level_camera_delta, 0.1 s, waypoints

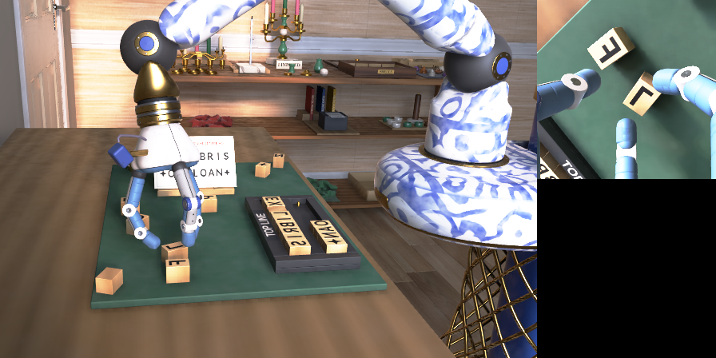R -109 323 715, 19 95 -26, -54 32 78, 46, tips 0 -31 146, 27 16 146, -27 15 146. Base. Camera 377, 1 32 95, 100 -5 0

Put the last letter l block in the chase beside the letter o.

R500510500500500500486t500509500i493496500m508495500 B500500500
